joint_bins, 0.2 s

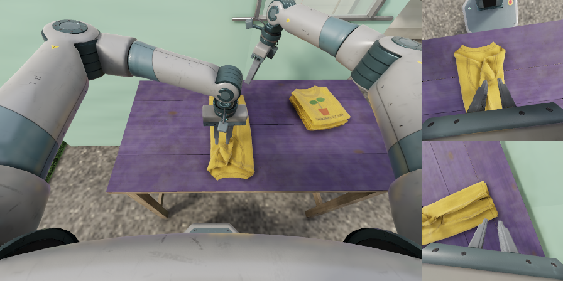R joints 82 25 -85 60 -88 81 -26, 768 -169 127, 0 21 -98, 87 -48 -10, 30. L joints 86 11 -103 110 82 -78 -79, 475 -41 87, 0 0 -100, -2 100 0, 28. Torso joints 738. Base. Head 0 58. Camera 126 -1 648, 53 0 -85, 0 -100 0

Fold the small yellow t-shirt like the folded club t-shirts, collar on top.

128 128 128 128 128 128 128 60 128 128 128 128 128 128 127 57 128 128 128 128 128 128
